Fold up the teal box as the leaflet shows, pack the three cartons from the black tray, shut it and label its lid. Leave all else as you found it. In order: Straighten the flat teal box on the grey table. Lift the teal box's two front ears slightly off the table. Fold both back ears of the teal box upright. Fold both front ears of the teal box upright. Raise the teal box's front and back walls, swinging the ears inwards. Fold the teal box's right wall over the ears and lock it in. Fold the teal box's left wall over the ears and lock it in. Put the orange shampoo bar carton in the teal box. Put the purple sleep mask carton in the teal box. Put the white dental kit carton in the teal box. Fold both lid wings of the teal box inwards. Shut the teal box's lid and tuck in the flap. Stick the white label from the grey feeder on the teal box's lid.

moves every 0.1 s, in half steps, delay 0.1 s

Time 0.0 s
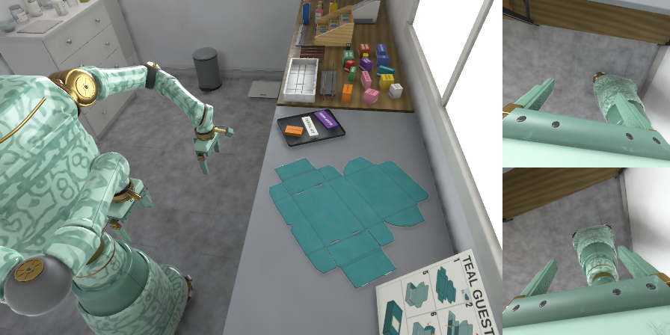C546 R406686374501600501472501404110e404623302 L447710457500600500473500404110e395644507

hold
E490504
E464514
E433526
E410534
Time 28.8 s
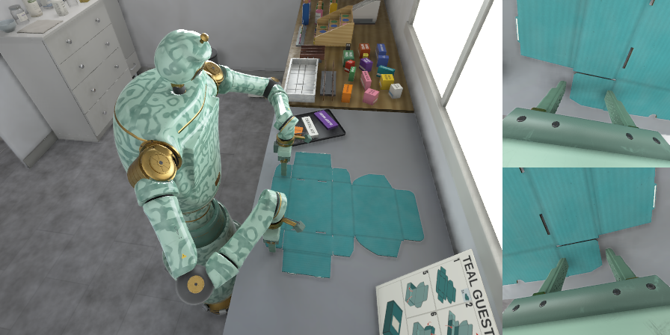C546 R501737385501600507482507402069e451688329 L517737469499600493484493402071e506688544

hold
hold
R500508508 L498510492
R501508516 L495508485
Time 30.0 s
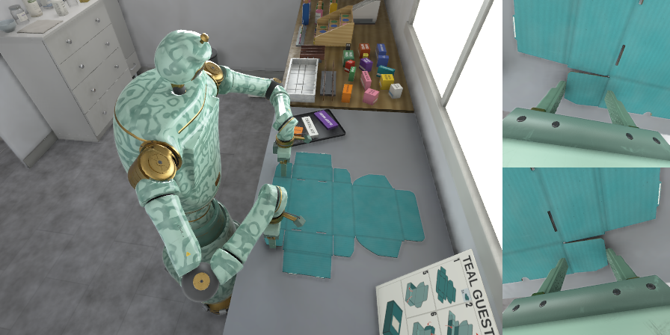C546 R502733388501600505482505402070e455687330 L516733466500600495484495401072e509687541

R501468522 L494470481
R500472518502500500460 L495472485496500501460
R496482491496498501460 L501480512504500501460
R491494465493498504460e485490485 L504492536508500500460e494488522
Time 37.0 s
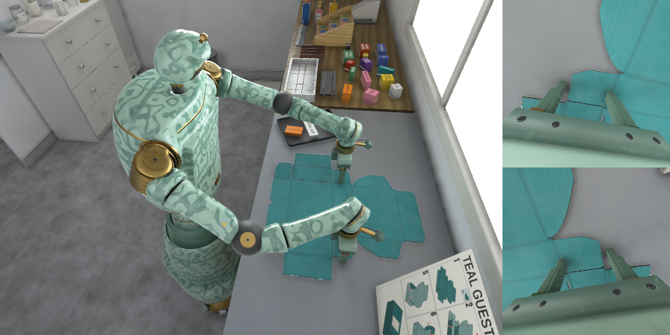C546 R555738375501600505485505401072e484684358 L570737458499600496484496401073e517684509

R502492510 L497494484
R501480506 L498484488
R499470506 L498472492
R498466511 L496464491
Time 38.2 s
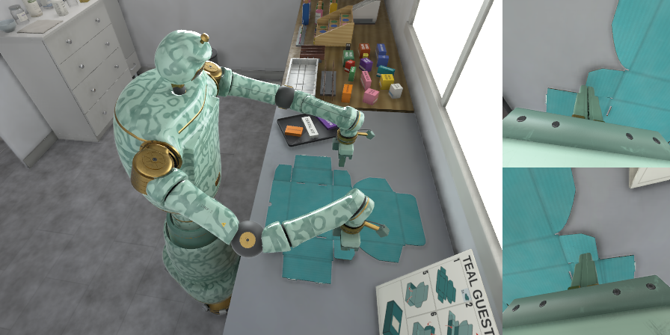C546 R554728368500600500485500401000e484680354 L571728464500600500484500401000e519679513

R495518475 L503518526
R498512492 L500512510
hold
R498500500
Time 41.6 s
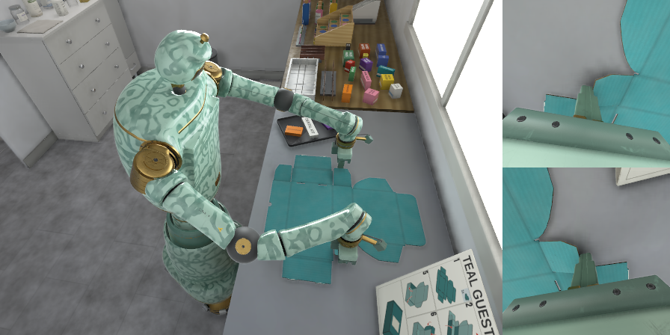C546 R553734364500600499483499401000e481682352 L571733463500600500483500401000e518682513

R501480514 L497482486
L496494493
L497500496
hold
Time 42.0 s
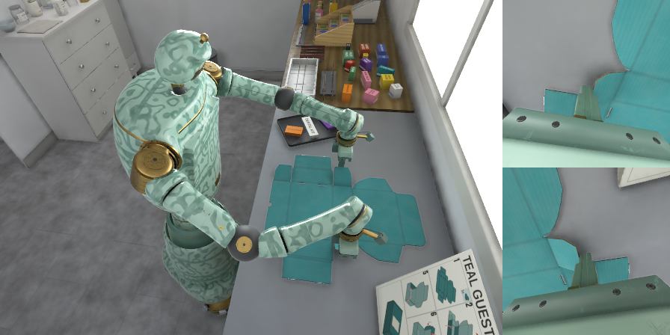C546 R553730366501600499484499401000e482681352 L570729461500600500483500401000e519680512

R499498506
R501488516
R502476528
R505474542 L497500496
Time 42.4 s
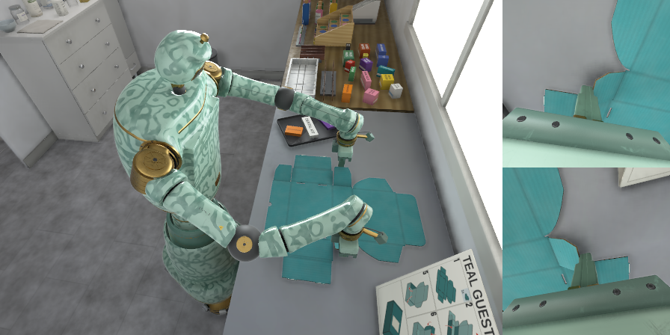C546 R553729367501600499483499401000e483680352 L570729461500600500483500401000e519680512

R507478552 L497500495
R508488560 L499498496
R509494561 L500496498
R508502556
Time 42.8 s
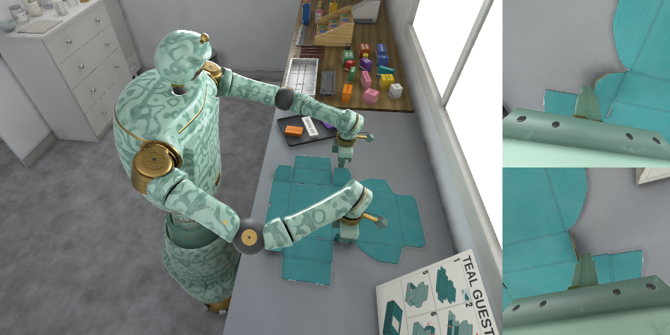C546 R555724377501600500484500401000e486679356 L570729460500600500483500402000e519680511

R506508550 L498496498
R506516546
R505524542
R505532536
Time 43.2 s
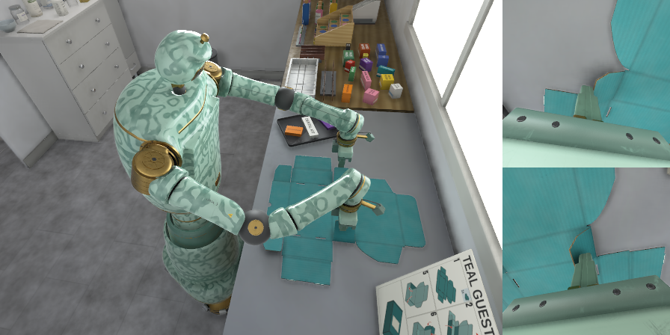C546 R557726388501600500484500401000e489679363 L570729460500600500483500402000e519679511

R504538528
R502540520
R501536512
R499520506
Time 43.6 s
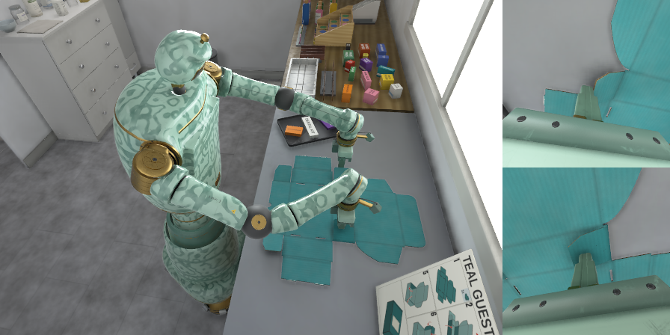C546 R558734394501600500484500401000e490682369 L570729460500600500483500402000e519679511

R498508500500502500500
R498508500
hold
hold
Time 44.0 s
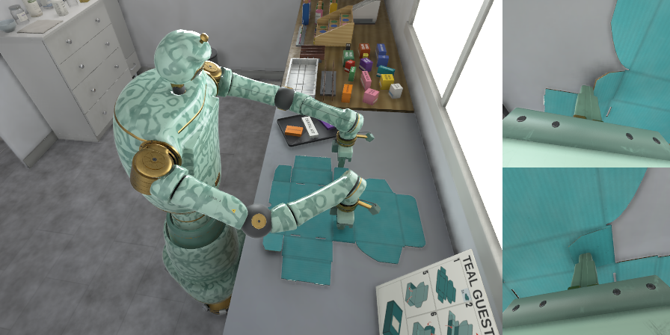C546 R558736395501600500483500401000e490682370 L570729460500600500483500402000e519679511

L498494490
L496486480
L493480469
L491478457
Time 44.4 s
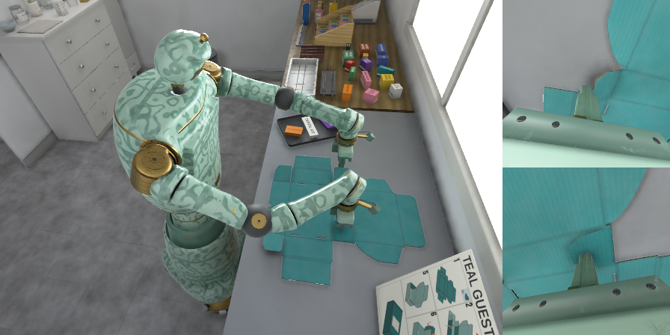C546 R558736395501600499483500401000e490682370 L570727458500600500483500402000e519679510

L488484441
L488490433
L489498437
L490508443
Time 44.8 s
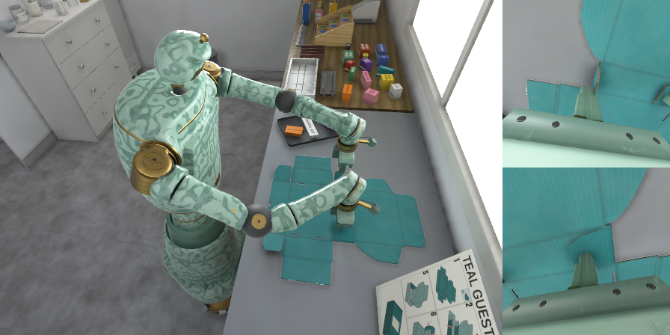C546 R558736395501600500483500401000e490682370 L567723446500600500483500402000e520676502

L493518448
L494526452
L494534460
L494540471
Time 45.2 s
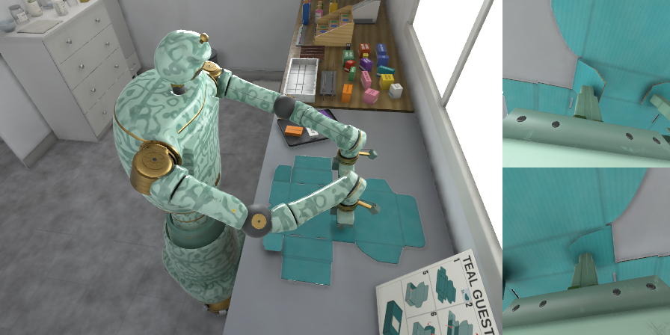C546 R558736395501600500483500401000e490682370 L565728435500600500483500401000e518675490

L496542480
L499538488
L501522494
R498506498 L500506500
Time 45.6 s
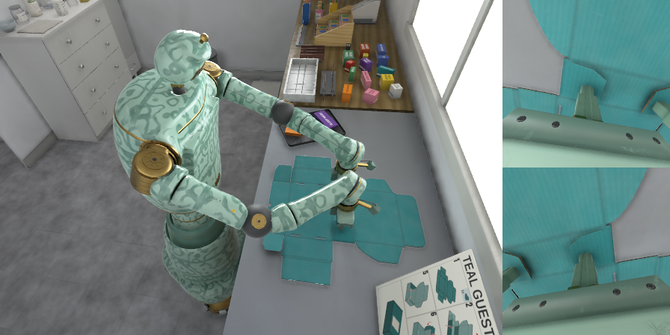C546 R558736395501600500483500401000e490682370 L565735431500600500483500402000e516677484

R496490493 L501490504
R492472483 L502470512
R491452467 L504452528
R489444455 L503444544
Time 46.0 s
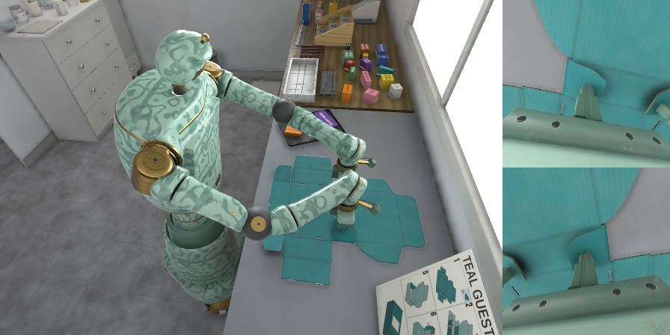C546 R557732392501600500483500401000e489682368 L565731433500600500483500402000e516677486

R483452440 L503454563
R471466429 L498466578
R438482429 L466482589
R402496441 L427496591
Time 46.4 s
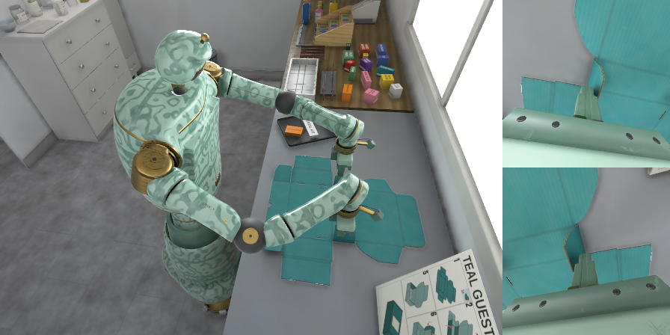C546 R552723379501600500483500401000e486679357 L565723447500600499483499401000e520676500

R378508454e408522405 L399508585
R370514466e403518416 L387514575
R369520479e403512427 L381520564503500504500
R369522491501500504500e405504436 L379522554
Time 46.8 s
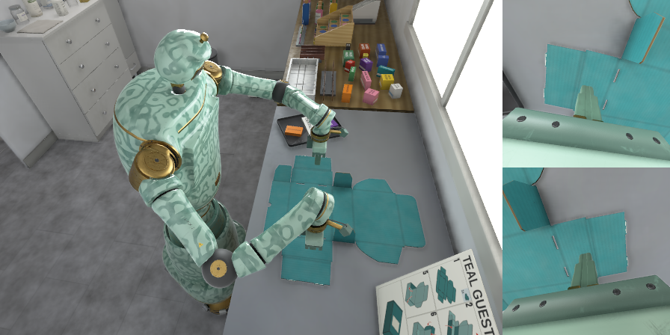C546 R527725370502600499483500401000e467683337 L544724464501600499483500401000e516681527

R377522497e412498449 L385522547
R387520499e418494458 L394518541
R414516500e439494472 L420514529
R447510501 L450508517
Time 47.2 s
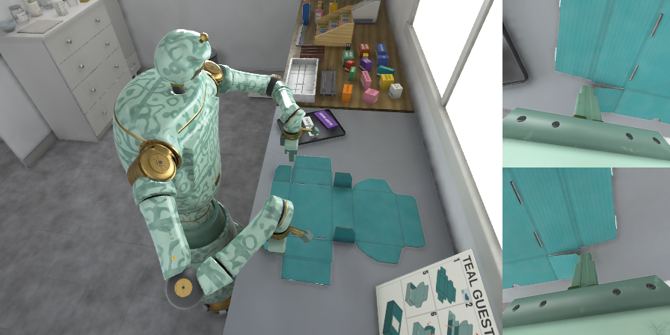C546 R502729369501600500483500401000e448683325 L521728473501600500483500401000e509684543

R476506501 L475506509
hold
R498500500
hold
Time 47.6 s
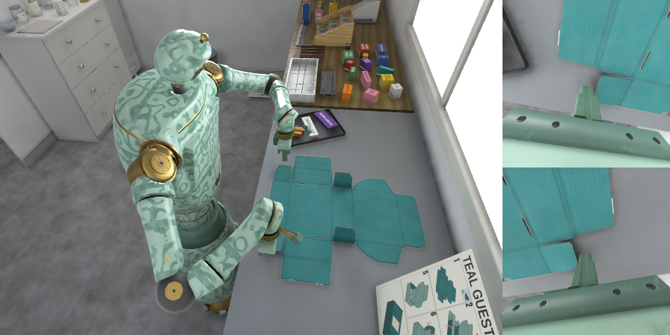C546 R498730369501600500483500401000e442682323 L517729475500600500483500401000e507684546

R500502500 L500500500
R500508502 L500508498
R501516506500502500500 L500518498500498500500
R501524506 L502526498
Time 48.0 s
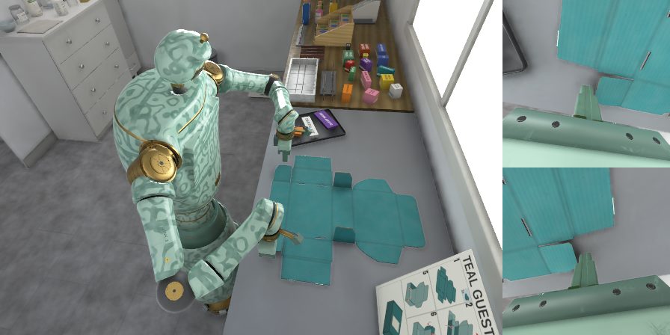C546 R498731369500600500483500402000e443682323 L517731474500600500483500401000e507685546

R501530506 L499530496
R501524506 L498524492
R502514508 L498514490
R500504508 L498502492
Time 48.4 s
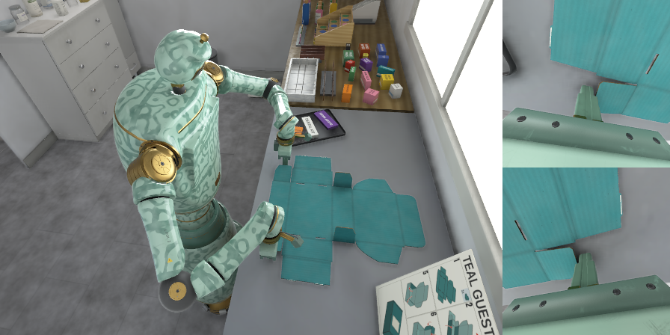C546 R498736370500600500482500402000e443686324 L517736473500600500484500401000e506688544

R500496508 L499496494
R500488508 L499490494
R499486506 L499486494
R500482508 L496482493
